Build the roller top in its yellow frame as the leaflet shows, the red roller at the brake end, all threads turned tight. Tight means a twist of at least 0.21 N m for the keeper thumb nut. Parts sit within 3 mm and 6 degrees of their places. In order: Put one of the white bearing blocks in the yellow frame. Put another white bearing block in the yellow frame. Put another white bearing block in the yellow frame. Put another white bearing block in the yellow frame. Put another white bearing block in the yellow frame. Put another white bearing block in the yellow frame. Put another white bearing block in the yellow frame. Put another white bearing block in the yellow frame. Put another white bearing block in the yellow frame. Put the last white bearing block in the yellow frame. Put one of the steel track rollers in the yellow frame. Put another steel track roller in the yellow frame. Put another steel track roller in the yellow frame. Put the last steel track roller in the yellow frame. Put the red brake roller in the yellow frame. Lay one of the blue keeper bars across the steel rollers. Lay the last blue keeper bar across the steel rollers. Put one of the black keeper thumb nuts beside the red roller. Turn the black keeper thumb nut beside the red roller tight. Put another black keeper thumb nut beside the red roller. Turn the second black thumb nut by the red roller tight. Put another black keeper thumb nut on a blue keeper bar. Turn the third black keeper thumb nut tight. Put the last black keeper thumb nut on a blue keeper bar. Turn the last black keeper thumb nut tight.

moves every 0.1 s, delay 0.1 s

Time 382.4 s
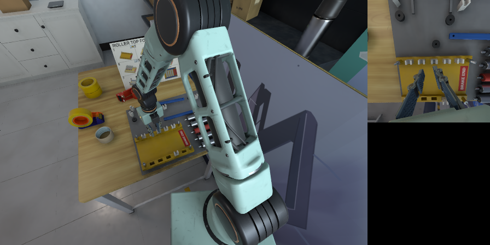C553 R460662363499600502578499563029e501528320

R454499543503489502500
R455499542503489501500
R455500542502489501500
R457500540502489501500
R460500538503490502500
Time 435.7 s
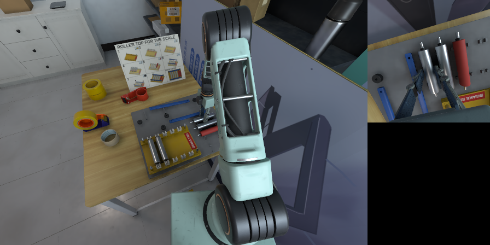C553 R531674391500600500539499408032e523537335

hold
R500500500
R500498500
R500489500e505493496
R500478500e505486490
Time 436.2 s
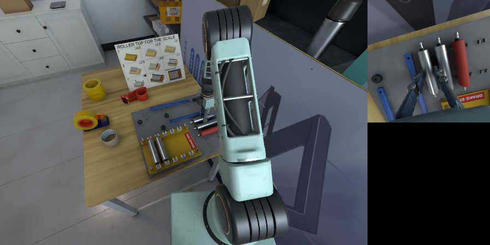C553 R531673391500600499539499408029e524536334

R499465499500499501500e503478483
R495456495501495502500
R483463483503484505500
R471480470504472508500
R462492461505463511500
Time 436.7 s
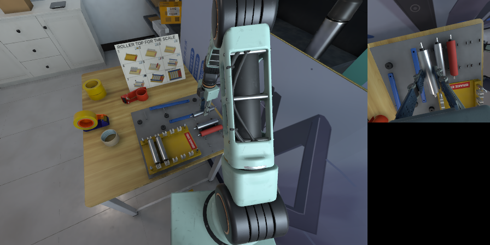C553 R526655386495600503554505416029e528521321

R458497457506459513500
R456499455507458513500
R456499455507458513500
R456499454506457514500
R457499455506458514500
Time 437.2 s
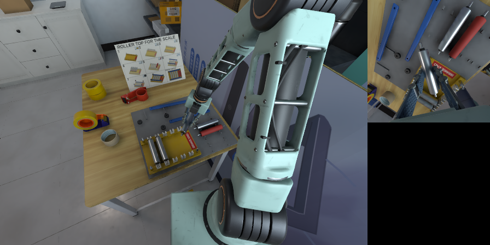C553 R503654362470595502593530479029e544516314

R461502459506461513500
R466507465505466511500
R477515477503478508500
R487521488501489505500
R495520495
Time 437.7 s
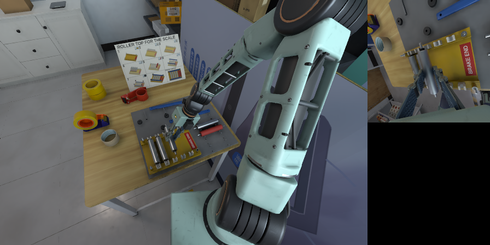C553 R486657345456589489583545534029e553522319

R499514499
R501507500
hold
hold
hold
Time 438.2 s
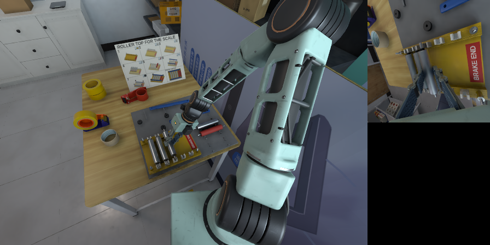C553 R485664344455588488581547537029e554528325

hold
R500501500500499500500
R499503501
R499505501
R500505500
R500504499
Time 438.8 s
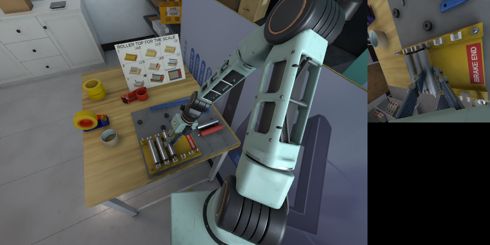C553 R485666344455588487580547537029e554529326

R501503498
R501504498499500500500
R501504499498500500500
R500504500497500499500
R500504501497500498500
